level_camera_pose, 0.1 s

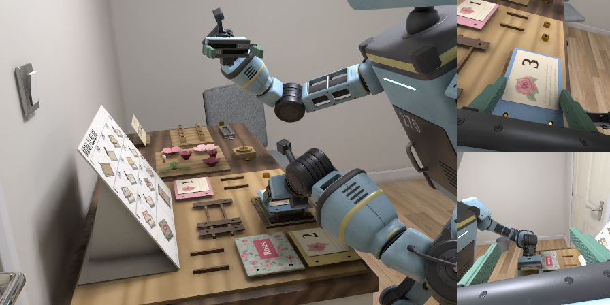R 12 99 1152, 23 9 -97, -97 -9 -24, 110. L 106 427 1011, -14 58 80, 99 1 17, 85. Base. Camera 482, -2 29 96, 100 7 0
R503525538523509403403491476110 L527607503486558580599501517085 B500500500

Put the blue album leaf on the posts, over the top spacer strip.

L527608503486558580599501517077
